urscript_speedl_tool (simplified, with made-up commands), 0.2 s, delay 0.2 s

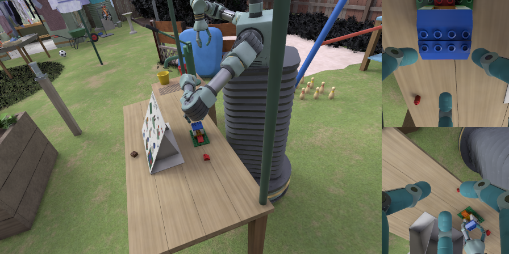R 19 382 1404, 0 100 0, 46 0 -89, 39, tips 0 -28 146, 24 14 146, -24 14 146. L -89 685 996, 0 100 0, -75 0 -66, 70, tips 0 42 147, 37 -22 147, -37 -21 147. Base. Camera 802, -10 60 79, 99 16 0

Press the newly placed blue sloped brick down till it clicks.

right: speedl(in_tool([0.000, 0.000, 0.000, 0.00, 0.00, 0.00]), a=5)
right: rq_move(185)
right: set_thumb([0.000, 0.000, 0.000])
right: set_index([0.000, 0.000, 0.000])
right: set_middle([0.000, 0.000, 0.000])
left: speedl(in_tool([0.010, 0.007, 0.000, 0.00, 0.00, 0.00]), a=5)
left: rq_move(169)
left: set_thumb([0.000, 0.020, 0.000])
left: set_index([0.012, -0.008, 0.000])
left: set_middle([-0.014, -0.008, 0.000])
set_base([0.000, 0.000, 0.00])
